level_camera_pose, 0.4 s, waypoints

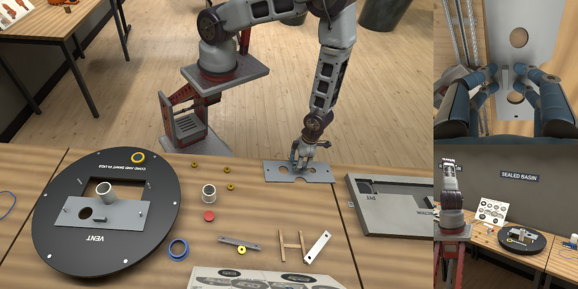R 363 809 611, 0 100 0, 0 0 -100, 24, tips 19 -20 147, 18 20 147, -18 20 147, -18 -20 146. Base. Camera 836, 2 75 66, 100 -3 0
R591702403500600500500500400024t500500500i500500500m500500500r500500500 B500500500

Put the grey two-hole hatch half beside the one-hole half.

R591702403500600500500500400013t500506500i500493500m500493500r500506500
